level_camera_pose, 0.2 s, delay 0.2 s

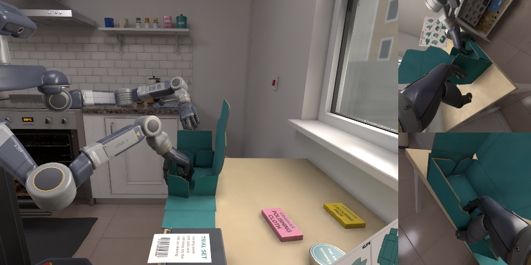R -77 391 783, -6 100 -3, 90 7 43, 43, tips 15 16 124, 23 71 125, 6 79 125, -10 41 65, -22 39 58. L -29 280 1013, 38 93 3, 0 -3 100, 51, tips 16 -28 123, 24 -91 125, 6 -96 125, -9 -40 66, -21 -39 59. Base. Camera 1231, 0 26 97, 100 -1 0
R481598446494600497590507543043t500500500i500500500m500500500r500500500l500500500 L493570503538593503500497600051t500500500i500500500m500500500r500500500l500500500 B500500500

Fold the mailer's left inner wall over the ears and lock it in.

R480599446492600496590509543044m500501501r500500499 L494567492538593495501505600042t499507501i500516500m500518500
